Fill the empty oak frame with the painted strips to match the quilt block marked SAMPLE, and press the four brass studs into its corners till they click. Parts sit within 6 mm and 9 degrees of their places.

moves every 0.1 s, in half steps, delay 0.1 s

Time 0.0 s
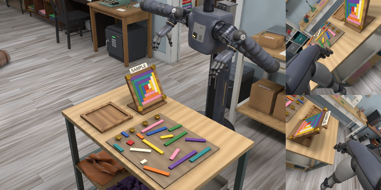C530 R532682703500600500412500452096t515488623i521606624m504606625r487607622l472604602e507635782 L605694633500600500588500548096t515512623i521394624m504394625r487393622l472396602e687696655

hold
R500494500 L500494500
R500482500e500482500 L500480500e500482500
R500464500e500464500 L500464500e500464502
R500452502e500454500 L500454502e500454500
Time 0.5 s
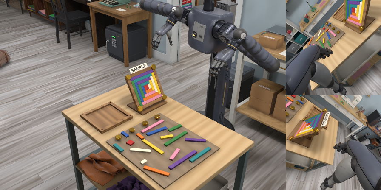C530 R532679703500600500412500452096t515488623i521606624m504606625r487607622l472604602e507634782 L605691633500600500588500548096t515512623i521394624m504394625r487393622l472396602e687695655

R500448502e502452502 L500448502e498452496
R500452500e502454500 L500450500e498454496
R500456500e500458500 L500456500e500458498
R500466500e498464500 L500466500e502462504
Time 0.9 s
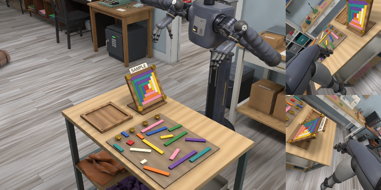C530 R532668703500600500412500452096t515488623i521606624m504606625r487607622l472604602e508623782 L605680633500600500588500548096t515512623i521394624m504394625r487393622l472396602e687684654

R500478500e498472498 L500480500e504472508
hold
hold
hold
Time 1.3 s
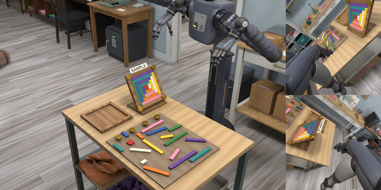C530 R532664703500600500412500452096t515488623i521606624m504606625r487607622l472604602e507617782 L605676633500600500588500548096t515512623i521394624m504394625r487393622l472396602e687678655

hold
hold
R500500502 L500498502 B500500502
B500500508
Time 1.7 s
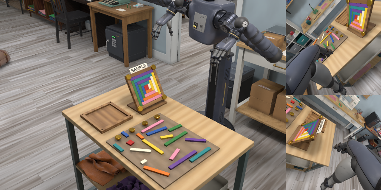C530 R532664703500600500412500452096t515488623i521606624m504606625r487607622l472604602e507618781 L605676633500600500588500548096t515512623i521394624m504394625r487393622l472396602e687679655

B500500518
B500500528
L504500498 B500500536
R504498498 B500500544
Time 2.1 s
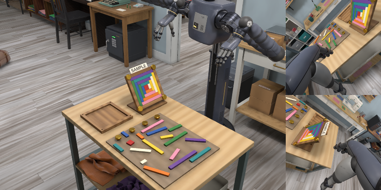C530 R536664698500600500415500447096t515488623i521606624m504606625r487607622l472604602e507618776 L614676633500600500584500554096t515512623i521394624m504394625r487393622l472396602e692679658

B500500551
L502500502 B500500558
B500500564
B500500570
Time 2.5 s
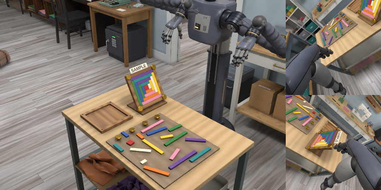C530 R549664685500600500425500434096t515488623i521606624m504606625r487607622l472604602e507618758 L636676633500600500575500567096t515512623i521394624m504394625r487393622l472396602e708679671

L502498500 B500500574
B500500577
B500500579
R500500500 B500500581
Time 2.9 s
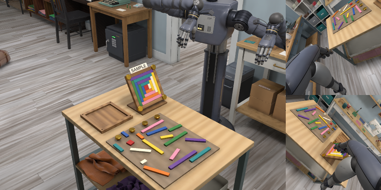C530 R573664669500600500445500417096t515488623i521606624m504606625r487607622l472604602e514618726 L670676641500600500555500584096t515512623i521394624m504394625r487393622l472396602e732679699

B500500581
B500500580
B500500578
B500500575
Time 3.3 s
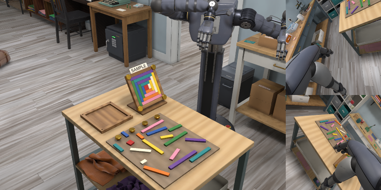C530 R595664660500600500464500407096t515488623i521606624m504606625r487607622l472604602e524618707 L696676655500600500536500593096t515512623i521394624m504394625r487393622l472396602e743679721

B500500571
B500500566
B500500560
L498500500 B500500553
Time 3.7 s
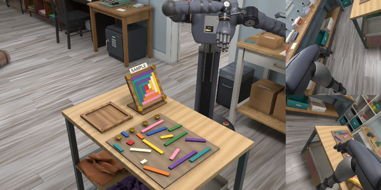C530 R619664657500600500485500401096t515488623i521606624m504606625r487607622l472604602e539618687 L719676673500600500515500599096t515512623i521394624m504394625r487393622l472396602e750679748

B500500545
B500500537
R496500500 B500500529
L498500498 B500500520
